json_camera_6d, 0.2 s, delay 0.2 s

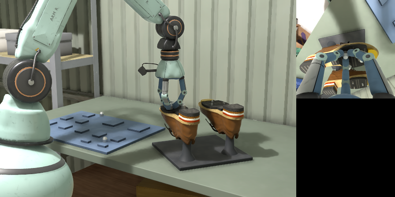R 71 20 1425, 1 97 23, 39 -21 90, 13, tips 0 -14 146, 13 6 146, -13 8 146. Base. Camera 1295, -1 -97 -23
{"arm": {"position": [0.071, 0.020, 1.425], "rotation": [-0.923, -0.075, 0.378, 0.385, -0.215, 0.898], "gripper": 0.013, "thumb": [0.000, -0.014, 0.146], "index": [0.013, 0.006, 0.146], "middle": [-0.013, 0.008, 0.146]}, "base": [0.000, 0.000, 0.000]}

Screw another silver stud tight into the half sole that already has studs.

{"arm": {"position": [0.071, 0.020, 1.424], "rotation": [-0.277, -0.212, 0.937, 0.961, -0.075, 0.267], "gripper": 0.000, "thumb": [-0.001, -0.008, 0.143], "index": [0.003, 0.002, 0.141], "middle": [-0.003, -0.001, 0.140]}, "base": [0.000, 0.000, 0.000]}
